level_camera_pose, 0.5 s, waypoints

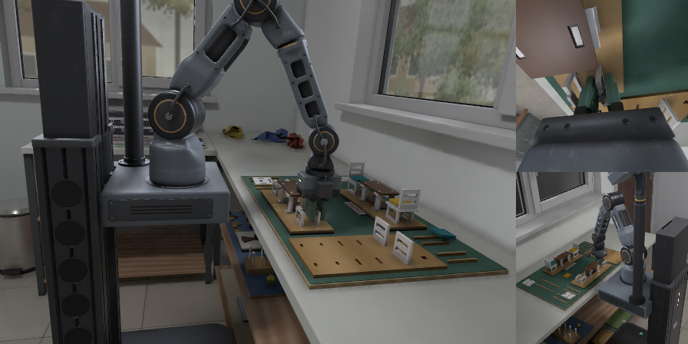R 163 323 845, 1 100 0, 98 -1 22, 15. Base. Camera 372, 2 26 97, 100 -6 0
R541581461501600500598499522015 B500500500

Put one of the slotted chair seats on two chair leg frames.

R541565463501600500597499522055
